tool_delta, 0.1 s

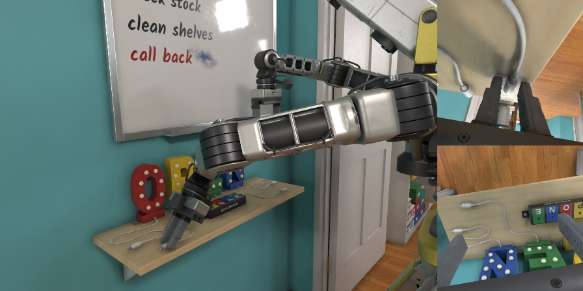R 153 118 992, 0 100 0, -63 0 -77, 110. L -138 365 713, -48 76 -44, 67 0 -74, 21. Camera 381, -1 17 98, 100 4 0

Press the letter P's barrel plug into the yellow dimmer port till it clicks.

R497487516504497511462 L500500500500500500480
